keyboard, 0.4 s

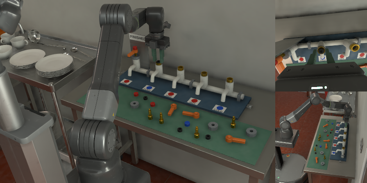R 29 777 1449, -1 100 0, 83 0 -56, 29. Base. Camera 894, -5 55 83, 100 9 0

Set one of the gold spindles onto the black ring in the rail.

> a11 r11 s56 x3
